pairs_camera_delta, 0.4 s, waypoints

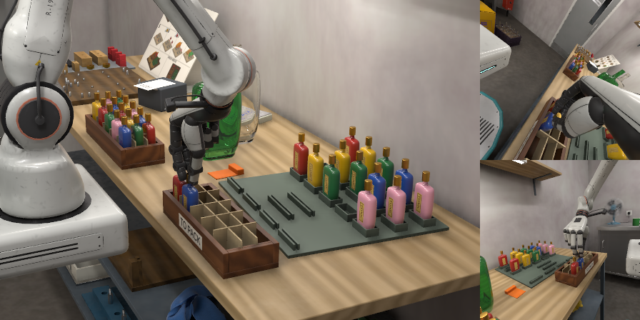R -105 28 1674, -1 92 39, -46 -35 82, 5, tips 21 53 176, 34 79 178, 9 79 178, -15 61 79, -31 60 72. Base. Camera 742, 0 -94 -35

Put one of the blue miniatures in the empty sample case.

position x=+0 y=+4 z=+1 rotation rx=+0.0 ry=+0.0 rz=-0.1 grip=+4 thumb thumb_x=+0 thumb_y=-2 thumb_z=+0 index index_x=+0 index_y=+1 index_z=+0 middle middle_x=+0 middle_y=+1 middle_z=+0 ring ring_x=+1 ring_y=+0 ring_z=+0 little little_x=+1 little_y=+0 little_z=+0 | base forward=+0 left=+0 turn_left=+0.0
